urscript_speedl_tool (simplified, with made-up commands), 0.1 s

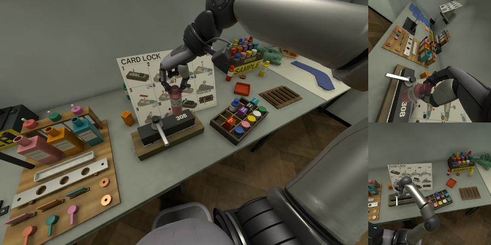R -26 218 292, 0 100 0, -99 0 10, 15, tips 12 24 104, 20 53 105, 4 52 105, -8 36 47. Base. Head -13 52. Camera 493, 0 78 62, 100 0 0

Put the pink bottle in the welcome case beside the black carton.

speedl(in_tool([-0.161, -0.186, 0.018, -0.07, 0.02, 0.28]), a=5)
rq_move(252)
set_thumb([0.000, 0.000, 0.000])
set_index([0.000, 0.000, 0.000])
set_middle([0.000, 0.000, 0.000])
set_ring([0.000, 0.000, 0.000])
set_base([0.000, 0.000, 0.00])
set_head([0.00, 0.00])
